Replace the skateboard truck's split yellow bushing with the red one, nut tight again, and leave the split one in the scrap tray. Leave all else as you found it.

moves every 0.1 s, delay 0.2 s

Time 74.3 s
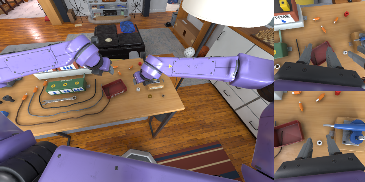C555 R505611346479588543592502540044e596545280 L463597348508586550599500484045e389553279 E510554

R525494511478550511500
R527494511479551509509e463502514
R529494511481552507500
R530494512481553504508
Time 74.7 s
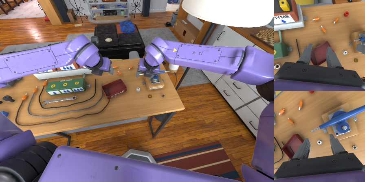C555 R512607350486594530598519488061e595545280 L463597348508587549599500484045e389553279 E510554

R530494512482553502500
R529495511483553500507
R525499507485551498500
R521504503487546496500
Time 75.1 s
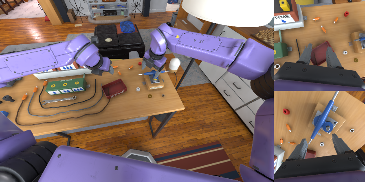C555 R521604354493599515570515430078e590544282 L463597348508586550599500484045e389553279 E510554

R517515501491532496500
R513525500495517497500
R509531498
R505530496499501499500
